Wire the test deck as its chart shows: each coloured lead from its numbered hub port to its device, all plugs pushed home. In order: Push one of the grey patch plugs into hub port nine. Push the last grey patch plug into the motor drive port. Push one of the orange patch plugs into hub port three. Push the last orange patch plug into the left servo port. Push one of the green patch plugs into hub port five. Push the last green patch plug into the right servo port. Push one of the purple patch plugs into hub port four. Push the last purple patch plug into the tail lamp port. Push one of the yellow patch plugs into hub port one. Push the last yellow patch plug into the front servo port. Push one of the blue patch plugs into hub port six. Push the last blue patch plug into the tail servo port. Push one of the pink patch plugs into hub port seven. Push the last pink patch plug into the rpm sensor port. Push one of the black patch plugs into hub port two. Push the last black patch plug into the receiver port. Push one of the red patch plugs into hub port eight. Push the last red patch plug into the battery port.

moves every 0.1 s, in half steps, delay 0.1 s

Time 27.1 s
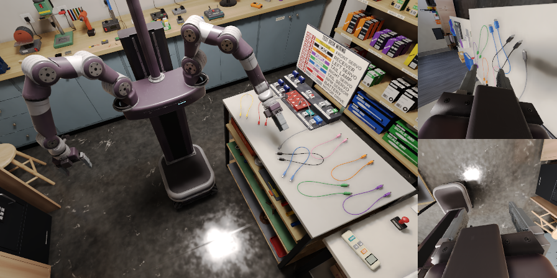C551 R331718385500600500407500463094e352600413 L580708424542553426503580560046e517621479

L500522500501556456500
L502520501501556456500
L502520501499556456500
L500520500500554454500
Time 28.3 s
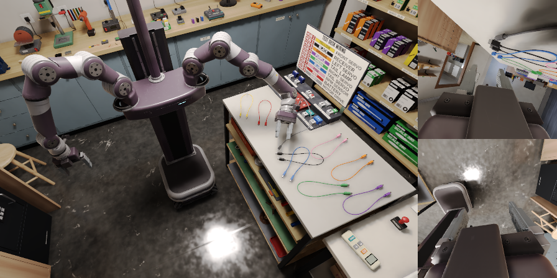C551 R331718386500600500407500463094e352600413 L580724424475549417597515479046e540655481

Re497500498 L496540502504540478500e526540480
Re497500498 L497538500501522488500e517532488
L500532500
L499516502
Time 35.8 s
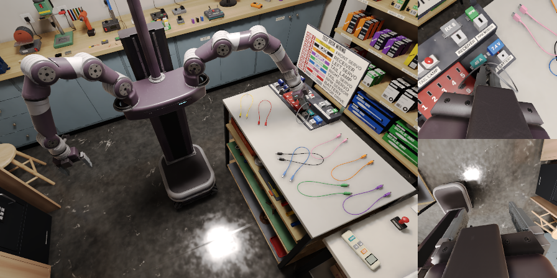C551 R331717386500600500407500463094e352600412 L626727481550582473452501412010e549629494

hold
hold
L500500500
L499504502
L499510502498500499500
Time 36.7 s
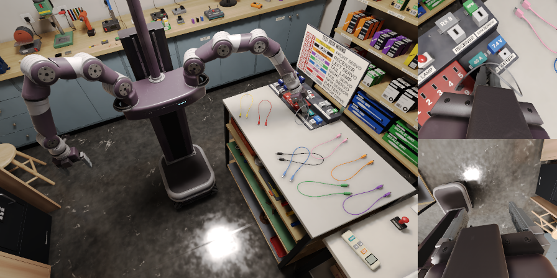C551 R331718386500600500407500463094e352600412 L625731481551582473452501413010e549633494

L499522502
L499520502
hold
L499520502
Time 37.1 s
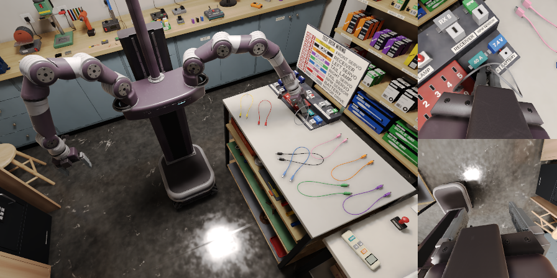C551 R330718386500600500407500463094e352600412 L625733481552581472451501413010e550636495

L497516500
L497518500
L499522502
hold
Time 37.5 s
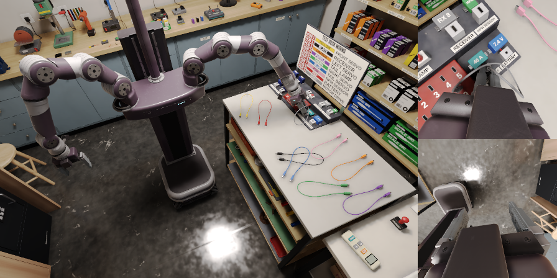C551 R330718386500600500407500463094e352600412 L625734481552581472452501413010e550637494

L499524502
L497526500
hold
hold
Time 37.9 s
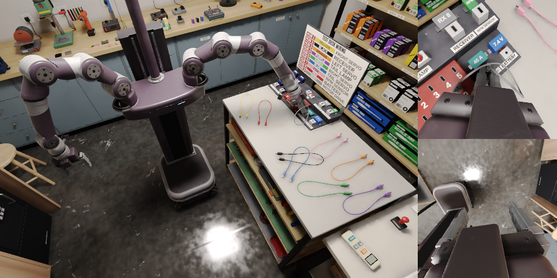C551 R330718386500600500407500463094e352600412 L625734481553580472451501413010e550637495

L497522500
L500510500
L500500500
L500498500
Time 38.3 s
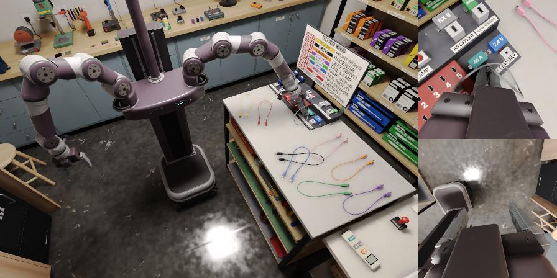C551 R331718386500600500407500463094e352600412 L625734481552581472452501413010e550636495

hold
hold
hold
hold
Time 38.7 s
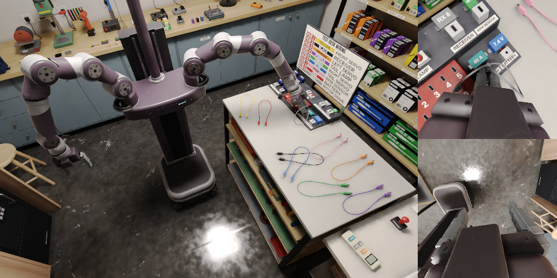C551 R331718386500600500407500463094e352600412 L625734481551582473452501412010e550636494

L499500502500500500510
hold
hold
hold
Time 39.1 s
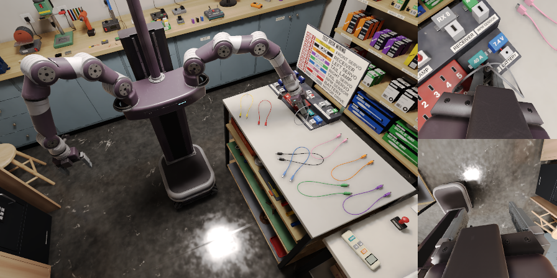C551 R331717386500600500407500463094e352600412 L625734481551582473452501412020e550636494

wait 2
L497494500
L489474504
L481448511
L476414514
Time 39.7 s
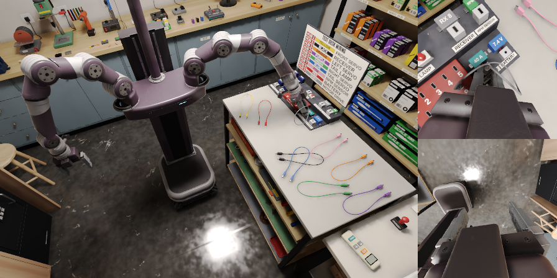C551 R331717386500600500407500463094e352600412 L624730481551582473452501412020e549633494

L476388512
L482376507
L488378503499498502500
L484392498488486503500
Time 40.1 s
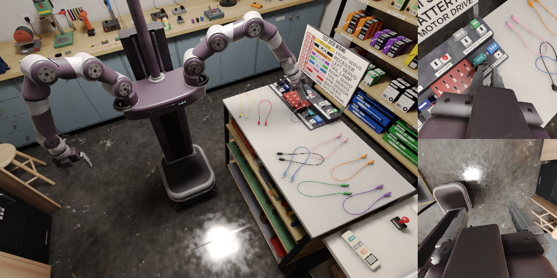C551 R331718386500600500407500463094e352600412 L620707483552581473452501412020e542614496

L476408492475474503500
L471432488465462506500
L467456487457456507500
L468476486454454507500
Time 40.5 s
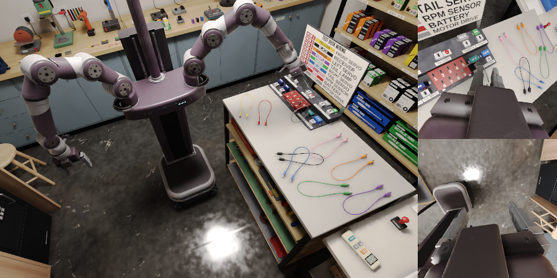C551 R331718386500600500407500463094e352600412 L615689481556577469473482406020e533600495

L472488481454454507500
L476496476453454509500
L482500474454454510500
L488504473453454509500
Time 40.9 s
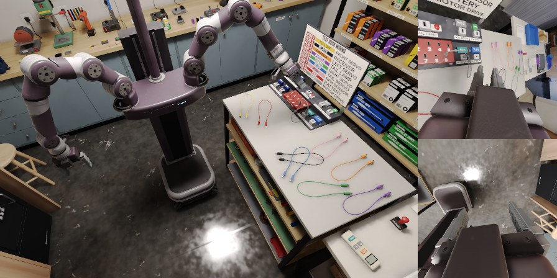C551 R331718386500600500407500463094e352600412 L609687476564568464507448415020e527596495

L491506473453454509500
L494508472450452509500
L495510471449452511500
L496510472449452511500
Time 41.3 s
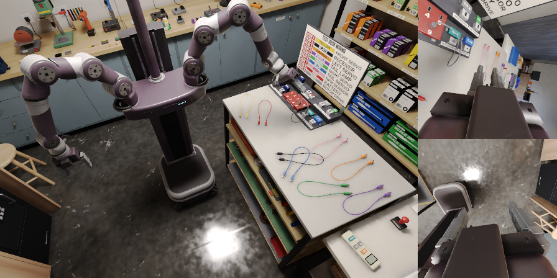C551 R331718386500600500407500463094e352600412 L608689470573559465537423447020e527598491

L497510475450452512500
L497510475449452511500
L498510473449452511500
L500512474450452512500
